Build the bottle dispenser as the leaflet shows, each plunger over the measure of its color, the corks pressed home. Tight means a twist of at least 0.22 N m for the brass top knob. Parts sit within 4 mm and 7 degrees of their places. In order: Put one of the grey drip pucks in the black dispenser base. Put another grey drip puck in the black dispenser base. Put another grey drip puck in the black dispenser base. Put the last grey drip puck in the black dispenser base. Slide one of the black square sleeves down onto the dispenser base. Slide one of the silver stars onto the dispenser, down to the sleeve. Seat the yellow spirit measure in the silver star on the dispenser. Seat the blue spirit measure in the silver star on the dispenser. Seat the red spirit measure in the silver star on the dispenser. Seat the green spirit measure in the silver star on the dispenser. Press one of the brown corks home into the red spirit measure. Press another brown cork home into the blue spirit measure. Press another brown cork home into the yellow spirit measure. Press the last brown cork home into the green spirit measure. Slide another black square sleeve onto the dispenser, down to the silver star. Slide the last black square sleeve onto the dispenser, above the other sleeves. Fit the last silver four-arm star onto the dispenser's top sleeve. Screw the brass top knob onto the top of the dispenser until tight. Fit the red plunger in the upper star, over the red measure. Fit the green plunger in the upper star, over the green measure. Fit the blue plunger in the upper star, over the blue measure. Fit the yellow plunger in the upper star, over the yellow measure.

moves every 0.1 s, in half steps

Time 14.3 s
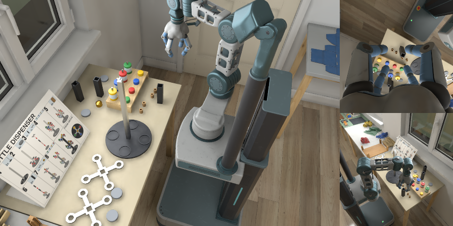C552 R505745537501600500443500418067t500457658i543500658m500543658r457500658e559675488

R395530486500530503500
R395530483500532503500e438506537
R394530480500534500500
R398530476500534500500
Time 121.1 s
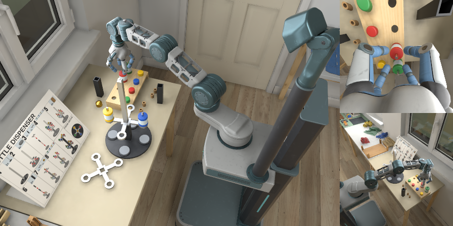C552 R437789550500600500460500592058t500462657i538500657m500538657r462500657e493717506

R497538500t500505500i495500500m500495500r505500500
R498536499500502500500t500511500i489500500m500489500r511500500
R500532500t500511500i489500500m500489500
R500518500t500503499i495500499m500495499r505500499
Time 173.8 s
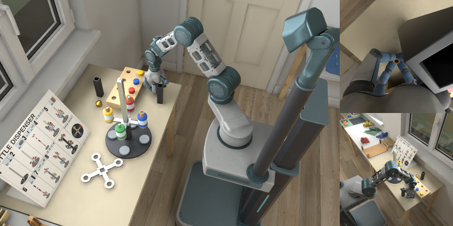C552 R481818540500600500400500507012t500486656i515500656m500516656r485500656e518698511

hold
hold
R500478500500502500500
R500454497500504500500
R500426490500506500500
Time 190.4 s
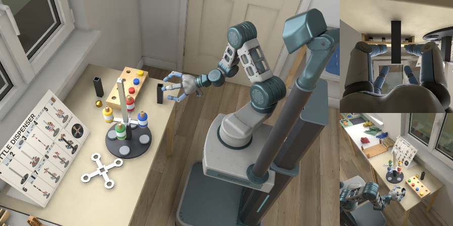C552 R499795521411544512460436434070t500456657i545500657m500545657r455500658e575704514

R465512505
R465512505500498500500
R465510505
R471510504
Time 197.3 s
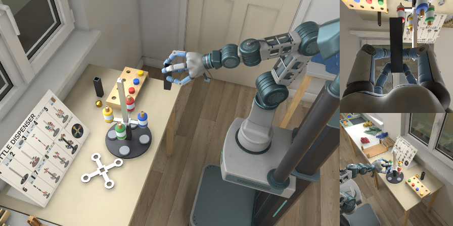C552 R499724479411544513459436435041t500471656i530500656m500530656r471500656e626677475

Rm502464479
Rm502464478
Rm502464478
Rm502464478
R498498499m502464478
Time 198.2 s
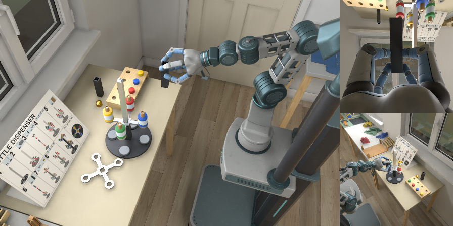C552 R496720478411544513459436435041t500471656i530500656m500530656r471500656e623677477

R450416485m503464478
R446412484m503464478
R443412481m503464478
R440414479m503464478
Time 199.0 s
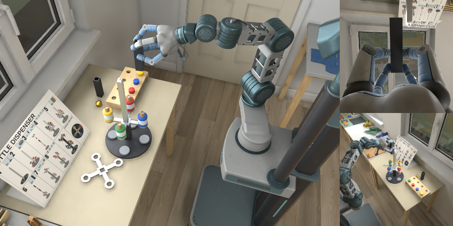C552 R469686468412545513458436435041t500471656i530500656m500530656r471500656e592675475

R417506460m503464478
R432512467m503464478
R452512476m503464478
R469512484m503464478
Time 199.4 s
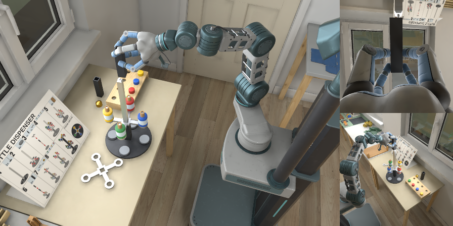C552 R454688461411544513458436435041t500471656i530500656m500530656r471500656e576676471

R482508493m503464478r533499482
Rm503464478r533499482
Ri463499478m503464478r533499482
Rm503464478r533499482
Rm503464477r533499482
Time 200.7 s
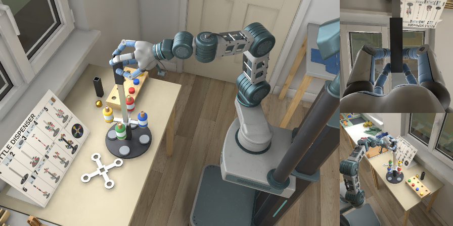C552 R452698460411543513460435435041t500470656i530500656m500530656r471500656e577676471

R500576500i463499478m503464478r532499482e508506494
R500590500i463499478m503464478r532499482e505508491
R503598500i463499478m503464478r532499482e498508490
R500604500i463499478m503464478r532499483
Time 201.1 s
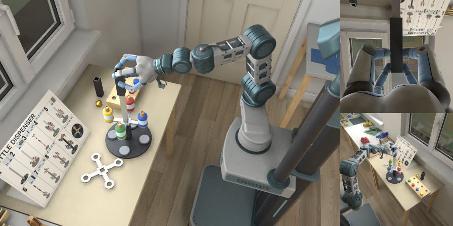C552 R452716460411543513460435435041t500470656i530500656m500530656r471500656e578678469

R500604500i463499478m503464478r532499483
R502602501i463499478m503464478r532499483
R503602500i463499478m503464478r532499483
R501602498i463499478m503464478r532499483
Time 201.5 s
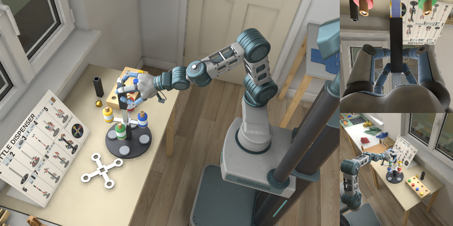C552 R452738460411543513460435435041t500470656i530500656m500530656r471500656e572680467

R500596500i463499478m503464478r532499483
R502586501i463499478m503464478r532499483e467528483
R502570501i463499478m503464478r532499483
R503552500i463499478m503464478r532499483
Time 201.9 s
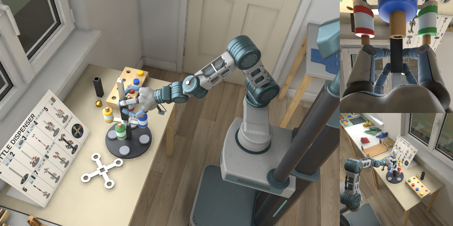C552 R452755460411543513460435435041t500470656i530500656m500530656r471500656e565686463

R500532500i463499478m503464478r532499483
R500514500i463499478m503464478r532499483
Ri463499478m503464478r532499483
Ri463499478m503464478r532499483
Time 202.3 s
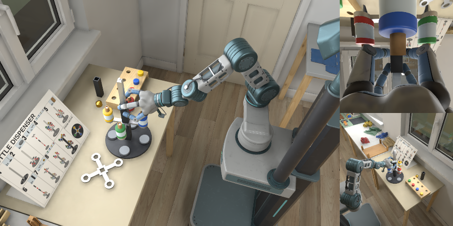C552 R452761460411543513460435435041t500470656i530500656m500530656r471500656e563687462

Ri463499478m503464478r532499483
Rt500517492i469499483m503470483r526499487
Rt500507498i488500495m501488495r511500496
Rt500499500i501500500m500501500r499500500
Rt500497500i503500500m500503500r497500500
Rt500495500i504500500m500504500r495500500
R500502500t500488500i512500500m500512500r487500500
Rt500486501i513500501m500513501r486500501
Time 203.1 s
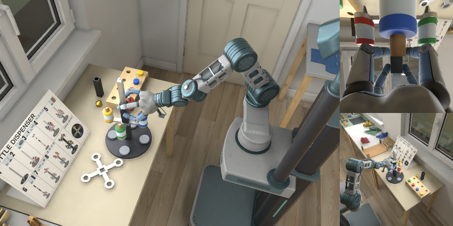C552 R452761460411543513460436435053t500464656i536500656m500536656r465500656e563687462

Rt500490501i510500501m500509501r490500501
Rt500497501i504500501r496500501
hold
hold
Rm500499500
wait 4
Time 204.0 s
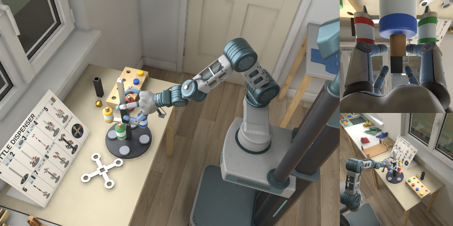C552 R452761460411543513460435435070t500456657i545500658m500544657r455500658e563687462

R518500497
R536498494
R549488494e532478503
R549478497e535472508
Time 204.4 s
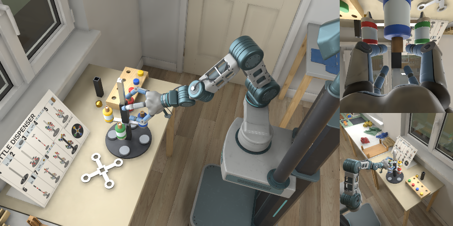C552 R460760459411543512460435435070t500456657i545500658m500544657r455500658e567684462

R541468503e540472515
R535456514
R525440536507498498500
R514426558515494497500
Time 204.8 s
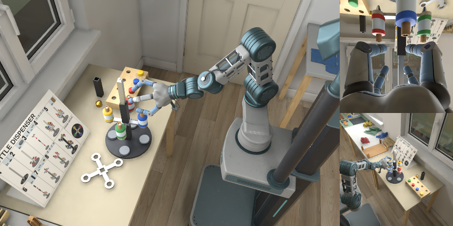C552 R466749464411543513460438432070t500456657i545500658m500544657r455500658e578679467

R505422569521492497500
R499422577527492496500
R493426580529490496500
R487434585531490494500
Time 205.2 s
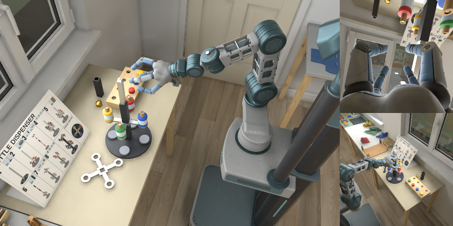C552 R466733481411543515464454419070t500456657i545500658m500544657r455500658e589676474

R477452590534488494500
R466474588534488494500
R458510582534488494500
R454542571535488492500
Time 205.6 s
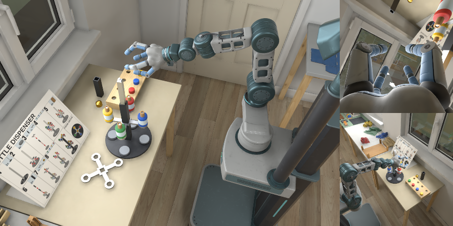C552 R459731499412544518470478407070t500456657i545500658m500544657r455500658e584676477

R453564557536488494500
R455574545536490494500
R458580538535490492500
R459582534535488492500
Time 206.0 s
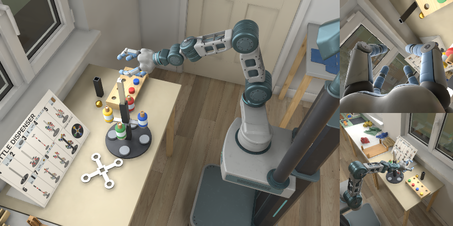C552 R449746509413544522477504403070t500456657i545500658m500544657r455500658e569681481

R460586532535488492500e431540518
R460588529535488492500e431548518
R459590528533488491500
R456590528535488490500
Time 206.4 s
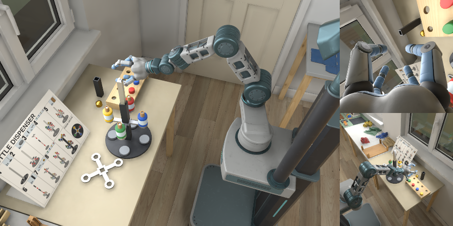C552 R440764516414544525488530405070t500456657i545500658m500544657r455500658e554690485

R453592529535490490500
R449592528533490491500
R445590529530490491500
R440586531529490490500
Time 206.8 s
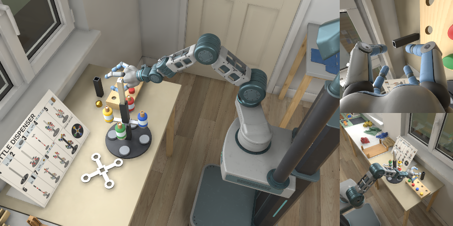C552 R429783523415544528498551414070t500456657i545500658m500544657r455500658e537703489

R439574527525492492500
R441560521521492494500
R452540517515494497500
R464524512510498498500
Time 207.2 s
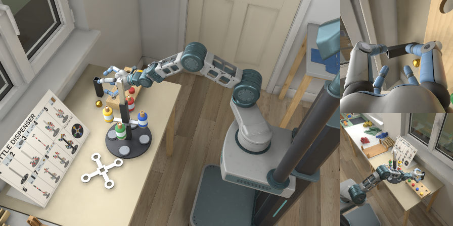C552 R418794528415544530505562422070t500456657i545500658m500544657r455500658e525717492

R481512505
R491504498
hold
hold
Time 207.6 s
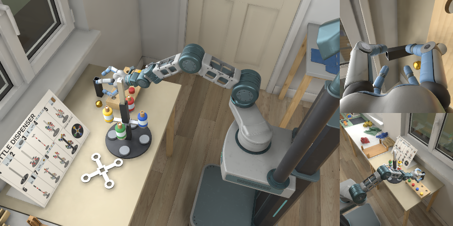C552 R416795529416544530505563423070t500456657i545500658m500544657r455500658e523719492

hold
hold
R489504504
R475510508500498500500
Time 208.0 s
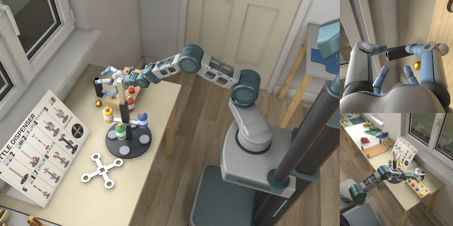C552 R414795529415544530505563423070t500456657i545500658m500544657r455500658e522719492

R468512510e484530507
R467512512e482536506
R470510511
R474510510
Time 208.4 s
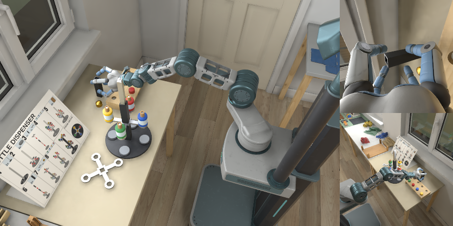C552 R407798531415544530506563423070t500456657i545500658m500544657r455500658e518726494

R485506506
R496500502502500501500
hold
R500500500t500506500i494500500m500495500r506500500
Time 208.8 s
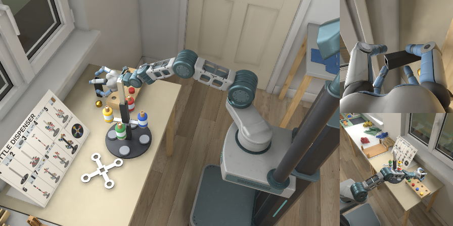C552 R406798532415544530506564423070t500456657i545500658m500544657r455500658e517728494

Rt500512500i488500500m500489500r512500500
Rt500512500i488500500m500489500r512500500
Rt500511500i488500500m500489500r512500500
Rt500504499i494500498m500495499r506500498
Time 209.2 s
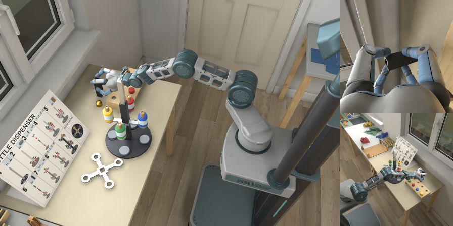C552 R406798532415543530506564423046t500468658i533500658m500533657r467500658e517728494

Rt500511495i482500492m500483493r518500492
Rt500520490i469500484m500469485r532500484
Rt500525488i464500480m500463480r537500479
Rm500464480
Rt500523489r536500479
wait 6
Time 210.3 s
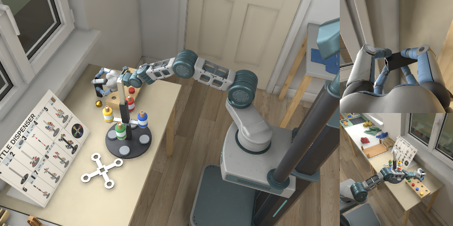C552 R406799532415544530506564423041t500471656i529500656m500530656r470500656e517728494

R502482491
R504460483
R509432471
R513414462
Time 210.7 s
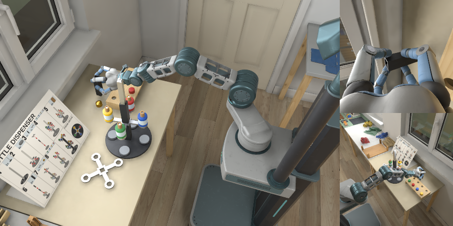C552 R407791529415543530506564423041t500471656i529500656m500530656r470500656e519721492

R514402455
R514398452
R515398453
R517398452
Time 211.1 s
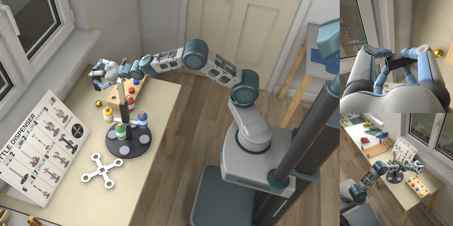C552 R410770519415543530506564423041t500471656i529500656m500530656r470500656e527706485

R518398453
R518398453500498500500e549450476
R520396454498496499500
R522394458498494499500
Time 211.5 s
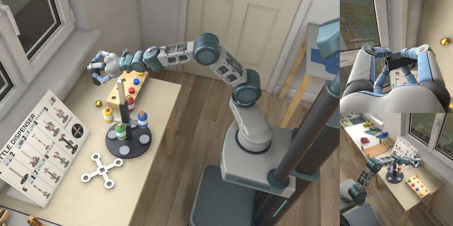C552 R414748509415543529507564423041t500471656i529500656m500530656r470500656e536694480

R520396457500492500500
R523398457500490500500
R524396458500490500500
R529396459501490498500
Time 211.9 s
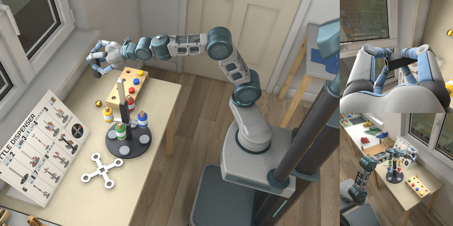C552 R419726500413543523511563424041t500471656i529500656m500530656r470500656e546685477

R530398457501490498500
R534400456500490500500
R538406454500490500500
R545410449498492499500
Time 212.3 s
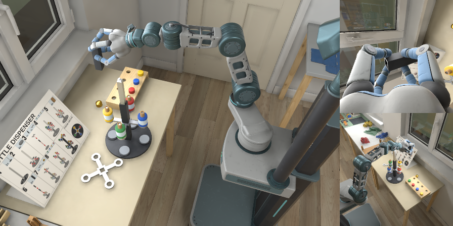C552 R427706490412544517517564425041t500471656i529500656m500530656r470500656e556680475

R553420440498494499500
R559432432500496500500t500522489m499465479
R564450423
R565466419
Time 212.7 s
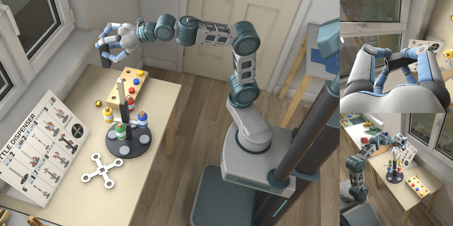C552 R439691476411543514519564425041t500471656i529500656m500530656r470500656e567676472

R561480423
R552492434
R536502450
R524506465
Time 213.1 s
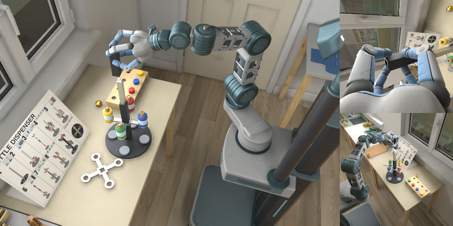C552 R450689462411543514519564425041t500471656i529500656m500530656r470500656e574675471

R511504483
hold
hold
hold
